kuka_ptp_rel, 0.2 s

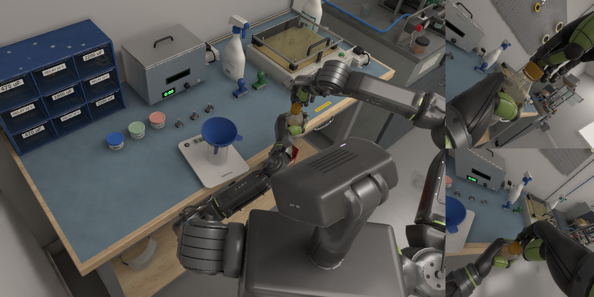R joints 117 18 -96 91 -97 73 -118, 529 12 266, 2 1 -100, 97 25 2, 0, tips 16 68 107, 22 63 125, 4 55 123, -12 54 122, -27 56 109. L joints 32 14 -48 109 -35 -49 142, 570 -25 191, 64 -77 2, -76 -64 -12, 0, tips 21 -40 118, 20 -50 121, 5 -40 118, -11 -46 119, -27 -62 109. Torso joints 440. Camera -297 184 1004, 65 3 -76, 10 -99 5

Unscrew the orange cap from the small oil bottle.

R: SET_thumb({thumb_x 0.3, thumb_y 3.4, thumb_z -2.1})
R: SET_index({index_x -0.3, index_y -2.0, index_z -0.8})
R: SET_middle({middle_x -0.1, middle_y -2.5, middle_z 0.2})
R: SET_ring({ring_x 0.0, ring_y -1.2, ring_z 0.0})
R: SET_little({little_x -0.1, little_y -2.8, little_z 0.0})
